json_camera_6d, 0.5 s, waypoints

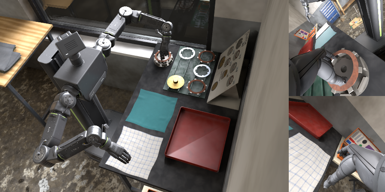R -119 299 1347, 14 56 81, 90 28 -34, 81, tips 13 -10 103, 18 89 104, 3 90 105, -11 90 102, -24 88 86. L 136 -290 1861, 14 55 82, 32 -81 49, 43, tips 16 -6 105, 13 -86 105, 5 -36 63, -8 -34 56, -18 -33 50. Base. Camera 1422, -14 -56 -81
{"right": {"position": [-0.119, 0.299, 1.347], "rotation": [0.420, -0.777, 0.468, 0.897, 0.278, -0.343], "gripper": 0.081, "thumb": [0.013, -0.010, 0.103], "index": [0.018, 0.089, 0.104], "middle": [0.003, 0.090, 0.105], "ring": [-0.011, 0.090, 0.102], "little": [-0.024, 0.088, 0.086]}, "left": {"position": [0.136, -0.290, 1.861], "rotation": [-0.935, -0.196, 0.295, 0.324, -0.812, 0.486], "gripper": 0.043, "thumb": [0.016, -0.006, 0.105], "index": [0.013, -0.086, 0.105], "middle": [0.005, -0.036, 0.063], "ring": [-0.008, -0.034, 0.056], "little": [-0.018, -0.033, 0.050]}, "base": [0.000, 0.000, 0.000]}

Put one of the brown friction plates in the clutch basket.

{"right": {"position": [-0.119, 0.300, 1.347], "rotation": [0.420, -0.778, 0.467, 0.897, 0.279, -0.343], "gripper": 0.081, "thumb": [0.013, -0.010, 0.103], "index": [0.018, 0.089, 0.104], "middle": [0.003, 0.090, 0.105], "ring": [-0.011, 0.090, 0.102], "little": [-0.024, 0.088, 0.086]}, "left": {"position": [0.138, -0.285, 1.871], "rotation": [-0.934, -0.198, 0.297, 0.326, -0.812, 0.484], "gripper": 0.056, "thumb": [0.017, 0.004, 0.103], "index": [0.012, -0.096, 0.101], "middle": [0.005, -0.036, 0.061], "ring": [-0.009, -0.034, 0.056], "little": [-0.018, -0.032, 0.050]}, "base": [0.000, 0.000, 0.000]}
